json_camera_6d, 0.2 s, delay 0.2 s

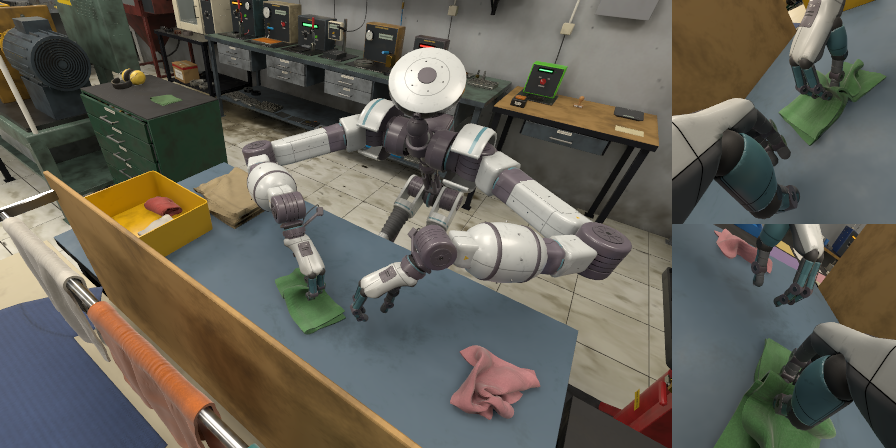R -73 191 1040, -4 81 58, 44 54 -72, 5, tips 23 49 151, 30 73 154, 6 74 153. L 102 229 938, -5 78 62, 97 -12 23, 39, tips 21 -28 153, 30 -88 155, 6 -88 154. Base. Camera 825, 5 -79 -61
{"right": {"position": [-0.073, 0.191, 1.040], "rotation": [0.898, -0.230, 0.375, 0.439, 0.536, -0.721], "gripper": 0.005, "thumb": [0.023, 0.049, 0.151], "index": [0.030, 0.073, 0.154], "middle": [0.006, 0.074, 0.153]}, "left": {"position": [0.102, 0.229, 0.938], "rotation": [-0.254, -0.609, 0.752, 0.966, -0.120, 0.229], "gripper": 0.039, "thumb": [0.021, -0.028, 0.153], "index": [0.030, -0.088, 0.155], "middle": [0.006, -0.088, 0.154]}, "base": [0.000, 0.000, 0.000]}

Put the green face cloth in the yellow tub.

{"right": {"position": [-0.071, 0.151, 1.011], "rotation": [0.898, -0.230, 0.376, 0.439, 0.536, -0.721], "gripper": 0.000, "thumb": [0.025, 0.071, 0.142], "index": [0.029, 0.055, 0.147], "middle": [0.007, 0.066, 0.150]}, "left": {"position": [0.102, 0.229, 0.938], "rotation": [-0.254, -0.608, 0.752, 0.966, -0.120, 0.229], "gripper": 0.040, "thumb": [0.021, -0.028, 0.153], "index": [0.030, -0.087, 0.155], "middle": [0.006, -0.088, 0.154]}, "base": [0.000, 0.000, 0.000]}
